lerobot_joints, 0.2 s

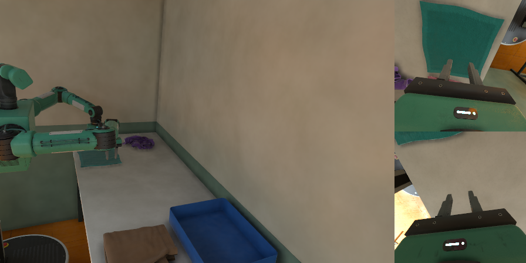R joints 96 15 -100 95 -85 82 -13, 553 24 125, 0 0 -100, 100 4 0, 40. L joints 101 61 -104 120 91 -82 -30, 498 291 132, 3 0 -100, -100 -2 -3, 40. Torso joints 589. Base. Camera 292 -1615 889, 43 85 -32, 90 -42 11
{"right_j1.pos": 96.2, "right_j2.pos": 14.8, "right_j3.pos": -99.5, "right_j4.pos": 94.7, "right_j5.pos": -84.6, "right_j6.pos": 81.6, "right_j7.pos": -13.2, "right_grip.pos": 37, "left_j1.pos": 100.9, "left_j2.pos": 61.3, "left_j3.pos": -104.1, "left_j4.pos": 120.3, "left_j5.pos": 90.5, "left_j6.pos": -82.5, "left_j7.pos": -30.4, "left_grip.pos": 36, "t1.pos": 589.0, "forward.pos": 0.0, "left.pos": 0.0, "turn_left.pos": 0.0}

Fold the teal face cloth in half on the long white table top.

{"right_j1.pos": 95.5, "right_j2.pos": 9.5, "right_j3.pos": -99.1, "right_j4.pos": 91.8, "right_j5.pos": -84.8, "right_j6.pos": 81.5, "right_j7.pos": -10.7, "right_grip.pos": 37, "left_j1.pos": 100.2, "left_j2.pos": 63.7, "left_j3.pos": -104.1, "left_j4.pos": 118.3, "left_j5.pos": 91.5, "left_j6.pos": -83.1, "left_j7.pos": -34.3, "left_grip.pos": 36, "t1.pos": 589.0, "forward.pos": 0.0, "left.pos": -0.1, "turn_left.pos": 0.0}
